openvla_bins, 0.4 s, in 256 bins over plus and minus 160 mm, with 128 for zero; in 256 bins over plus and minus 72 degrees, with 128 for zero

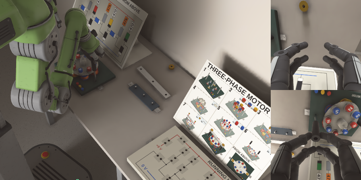R -173 -145 1532, 20 46 86, -74 -51 44, 13, tips 18 -15 147, 18 15 146, -18 6 143, -18 -6 143. L -417 -321 1752, 0 66 75, -69 -55 47, 36, tips 18 26 147, 18 -26 147, -18 -26 147, -18 26 147. Base. Camera 2005, 0 -66 -75

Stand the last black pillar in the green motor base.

128 147 149 128 128 128 1 128 128 128 128 129 128 128 129 129 128 127 129 128 128 128 128 128 128 73 128 128 128 128 128 128 128 128 128 128 128 128 128 128 128
